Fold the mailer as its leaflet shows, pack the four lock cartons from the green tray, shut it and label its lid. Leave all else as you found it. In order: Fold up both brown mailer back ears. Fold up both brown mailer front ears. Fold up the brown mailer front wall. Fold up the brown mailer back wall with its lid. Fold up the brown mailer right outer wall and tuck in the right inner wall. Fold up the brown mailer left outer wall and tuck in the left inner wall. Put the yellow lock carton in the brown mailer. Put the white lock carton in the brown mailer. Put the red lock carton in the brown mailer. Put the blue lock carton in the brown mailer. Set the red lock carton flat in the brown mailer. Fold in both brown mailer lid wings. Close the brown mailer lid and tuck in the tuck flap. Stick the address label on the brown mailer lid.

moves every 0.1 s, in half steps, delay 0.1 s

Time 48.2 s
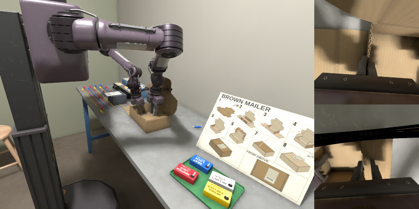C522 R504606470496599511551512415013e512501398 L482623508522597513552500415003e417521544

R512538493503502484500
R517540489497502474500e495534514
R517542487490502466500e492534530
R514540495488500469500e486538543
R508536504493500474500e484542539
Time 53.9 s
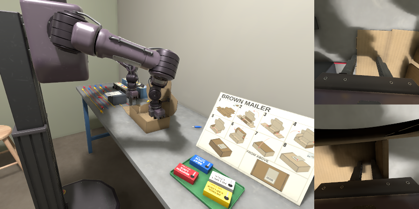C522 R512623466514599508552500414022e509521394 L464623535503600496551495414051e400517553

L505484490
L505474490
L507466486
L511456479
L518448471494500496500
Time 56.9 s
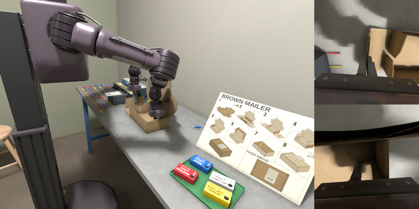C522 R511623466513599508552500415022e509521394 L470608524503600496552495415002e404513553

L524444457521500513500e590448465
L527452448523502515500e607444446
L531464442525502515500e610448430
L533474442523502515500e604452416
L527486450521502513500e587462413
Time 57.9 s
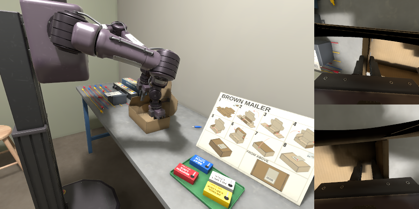C522 R511623466513599508552500415023e509521394 L483595502485596524550528418022e443494524

L524526461471500482500e478506531
L518530469469500482494e468520544
L511530481471500484500
L505530490475500483485
L504530496483500485500
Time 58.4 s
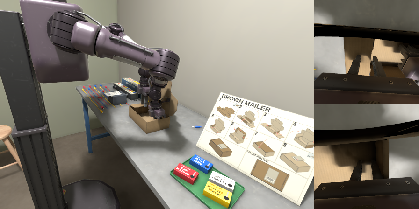C522 R511623466513599508552500415023e509521394 L488602494501600498552498415024e437496532

Re496512502 L502532500491500486480e471534528
Re498506506 L500536508503500486500e479540517
L499540514513498487500e490542507
L497542520526498493500e505550490
L497542522534498496500e523544473
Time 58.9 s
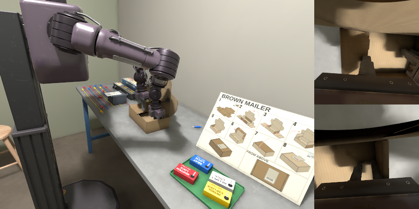C522 R511623466513599508552500415023e510520395 L488612496514599500552492415000e430505539

L503540514532500496500e530542462
L506534506528502494500e522540469
L501526512520502495500e503540486
L493520520512500495500e486532505
L493522516e488522505
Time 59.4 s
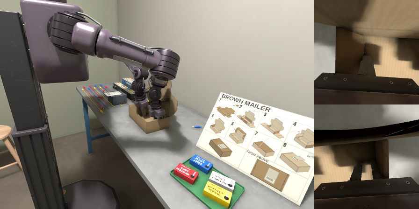C522 R511623466513599508552500415023e509520395 L488621500518596524551511415000e434517532

L496524506502500498528
L496520508
L493520514500500502527
L489518519
L489518521500500500521
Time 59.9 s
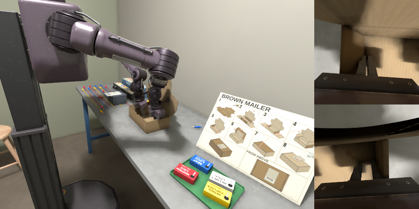C522 R511623466513599508552500415023e509520395 L488622502520595525552511415005e432519533

L491520519505502490500e479514515
L495522516511502477500e469530516
L499526512515502473500e467538514
L501530510513502473500e468536510
L496530508509500479500e476524509
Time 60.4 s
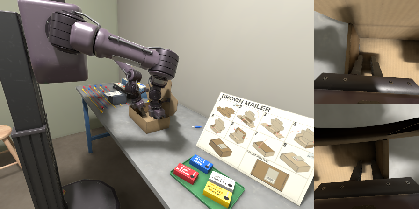C522 R511623466513599508552500415023e509520395 L488622503535589529551508414021e426523538

hold
hold
hold
hold
R486508499500502500477 L496524498488496507490
R474486501502500498500 L497518488475496521478
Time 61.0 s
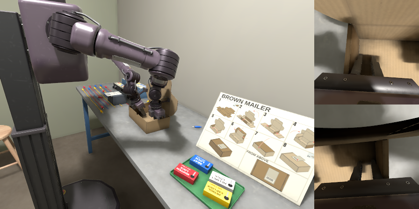C522 R511623466513599508552500415023e509520395 L488622503536588530551508414022e424525539

R466432498497500512500 L499512480470498530500
R475376487487498523513e514438495 L495492474470500532500e521488487
R485378473487480519500e514426491 L481436479476498531500e520464497
R494412462491466511540e511428479 L477378481479502527523e517432509
R509456445496472506540e508452462 L473382489487524519500e511410515
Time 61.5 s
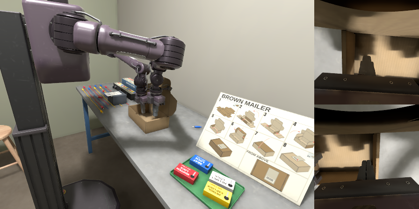C522 R506601462502600501561500420000e512510393 L487613499508600506552501415000e427522538

R524488433498486502540 L476412499492546506533e497408520
R532504428500492500540 L478448509492554496500e472438530
R534506428500494500540 L481472517491554488540e450472537
R534508426500494500540 L479486521491554484500e438488539
R536508424500494500540 L479490523489554481521e432488538
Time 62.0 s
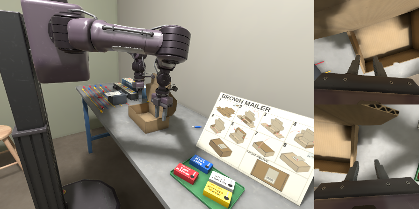C522 R514599443501600500570500429043e512503376 L481596500508600495511495401040e421503545

R539508412500494500540e496502466 L479492521489554481500e432494534
R547506399500494498535e476498421 L481490521491552480510
R552506391502492498500e467502410 L481490521491552480500
R552510387500492500500e466502424 L481490523489554481504
R554508393500492500500e469496440 L479488527489552481500
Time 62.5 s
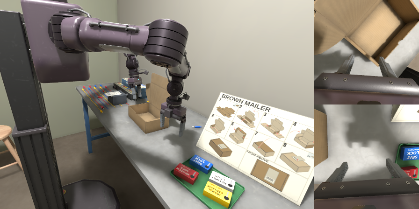C522 R527601417501600501575500434100e506502354 L476593507520596478459488409069e402501554

R556506395500494500500 L480486537489550477500
R558506395498494500500 L479482555484546473500
R558506397498494500500 L476474575480540469500
R558508397498494500500 L477468593476532467500
R556508395500492500500 L487466599478526467500
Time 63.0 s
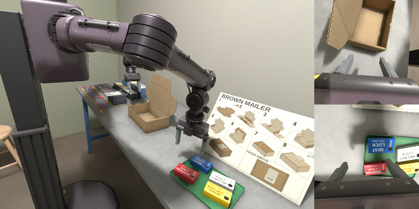C522 R544603387500600500579500438100e498502339 L470588522529584454423492437068e382501557

R556508393500492500500 L533472584489518479500
R556510393500494498500e502496502 L579478562500510494500e594484499
R558512391500494500500 L607480548506506504500
R555510399498492500500 L606482540510504505500
R529506436 L563488521
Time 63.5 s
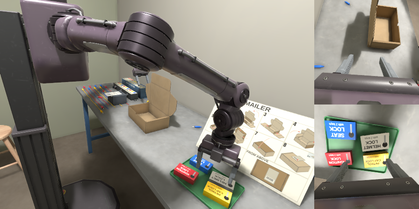C522 R560606358499600501583501444100e496502337 L487581542531578446415498448068e392498556

L516494505
R492492500
hold
hold
hold
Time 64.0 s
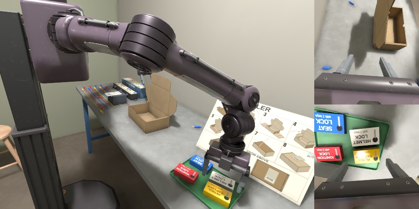C522 R562606352500600500584500445100e497502338 L492580544531579447415498448068e401497554

R500502500 L502502500
R498502498 L498502502
hold
hold
hold
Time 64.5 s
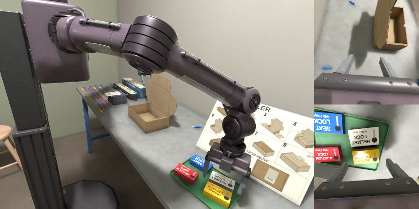C522 R562607352500600500584500445100e497503339 L493580544530580448415498448068e402498554

hold
R496526504502500498500
R496550504
R496552502
R498540502
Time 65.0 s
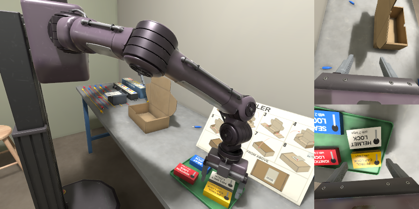C522 R562614353500600501584500445100e498505340 L493580544530580448415498448068e402498554

R496526500
R496514500500502500481
R496504500
R498500500
hold
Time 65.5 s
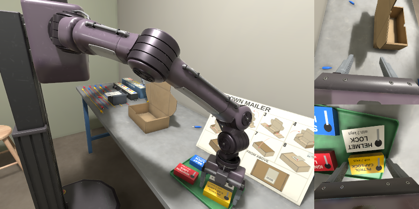C522 R562620353500600501583500444100e500508343 L493580544530580448415498448068e402498554

hold
hold
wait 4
R494494502
hold
R496494500
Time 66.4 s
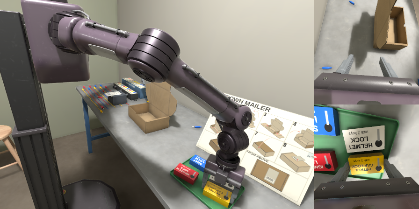C522 R562620353500600501583500444084e500508343 L493580544530580448415498448068e402498554

hold
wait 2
R498490498
R496478500498498498500
R485452523498492498500
R471430552500486500500
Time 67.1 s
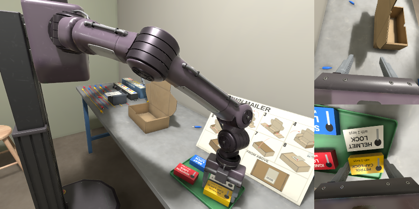C522 R562618353500600500583500445084e499507341 L493580544530580448415498448068e402498554

R454444581500480498500
R443470599500476498500e498484494
R442484607500472498500
R444486611500472498500
R440486607500472500500
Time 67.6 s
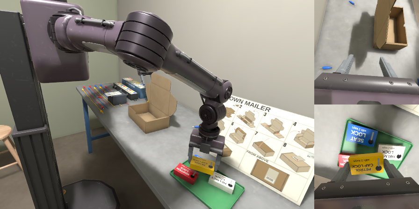C522 R550606375503600500593498463084e495501336 L492580544530580448415498448068e402497554

R440482607502472498500
R440482607502472498500e528492539 L496498498e506502498
R440480605502472498500
R440478605502472498500
R440480605502472498500
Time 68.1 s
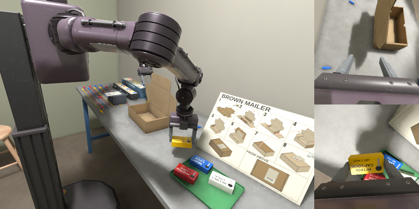C522 R534602405505600501599496489084e501500344 L492581544530580448415498448068e402498554

R440480605502472498500
R440478605502472496500e535490582
R440476603502470496500e531488586
R440476603502468498500e525490593
R440482603502466498500
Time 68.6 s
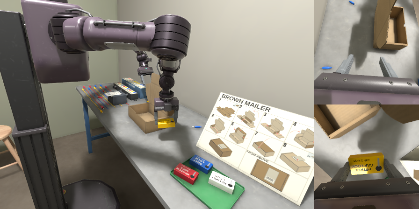C522 R518597434507600504598492517084e510499363 L493580544530580448415498448068e402497554

R444488605500464500500
R452510603492462506500
R461532592487462511500
R477526557492474508500
hold
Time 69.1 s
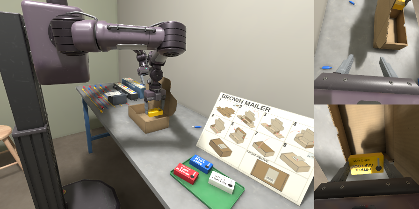C522 R504598463502600501587498550084e512500395 L492580544530580448415498448068e401498554

R500498494
hold
hold
R500498500
R502500500
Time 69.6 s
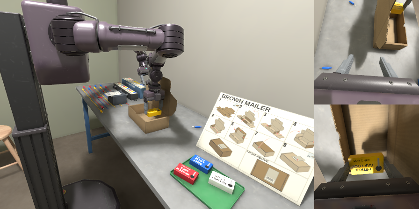C522 R503599465500600500585499553084e512501398 L492580544530580448415498448068e401498554

R504500498
hold
hold
hold
hold
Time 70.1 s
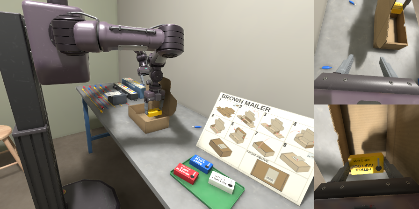C522 R504599465500600500585499553084e512501398 L492580544530579448415498448068e401498554

R498532496494502498500
R498566496490502495500
R498576498490500495500
R500568498492500494500
R500550496496500496500
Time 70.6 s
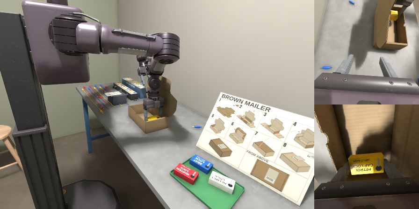C522 R504613465503600493585501552084e510507404 L492581545530579447415498448068e401498554

R498534496
R500518496
R500508496500500500512
hold
R500504498
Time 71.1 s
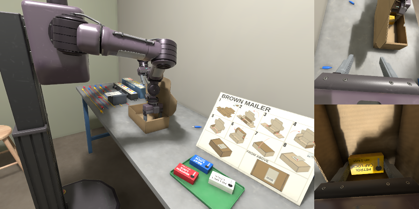C522 R504620465504600492585501553084e509512408 L492580544531579448415498448068e401498554

R500502498
hold
R498492496
R498478496502500500500
R500436498506500504500e511462479
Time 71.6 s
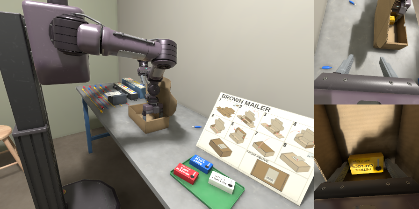C522 R504619465504600492585501552096e509512408 L492581544530579447415498448068e401498554

R502400492510502505500e517442451
R516408463510508505500e518450423 Le510504497
R532440428508514504500e513468401
R545472401504520502500e508486391
R552490389502524500500e498492392
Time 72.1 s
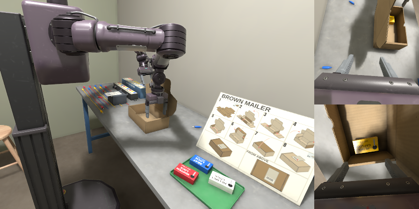C522 R509600455501600500589499546096e513501390 L492580544530579447415498448068e401498554

R556500387502524500500e490494392
R558500389502526500500
R560504391500528500500
R562504392500528500500
R566506396500530500500
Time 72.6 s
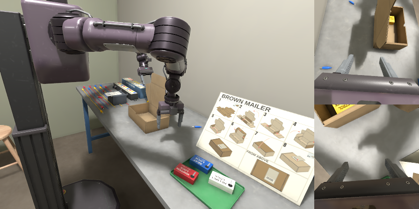C522 R525600424501600501598499522096e509500360 L492581544530580448415498448068e402498554

R571508398500534500500
R573508400498536500500
R575508402498538500500e489500479 Le508502496
R579510406498540500500e498500492
R581508407498540500500e504506504
